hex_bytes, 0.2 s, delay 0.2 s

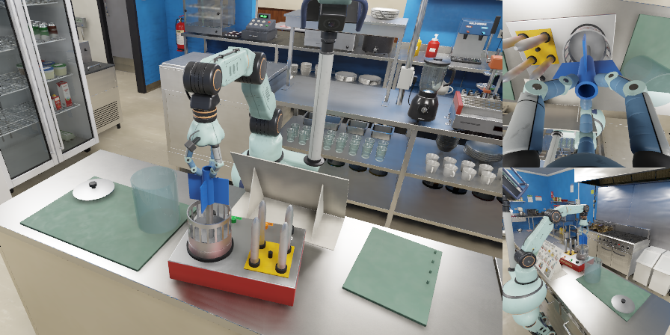R -102 493 825, 2 100 0, -67 1 74, 26, tips 0 -20 146, 18 11 146, -18 10 146. Base. Camera 852, 2 50 86, 100 -3 0

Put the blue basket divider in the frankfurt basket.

802803927800800800EBE800800800800800800800800800800800800
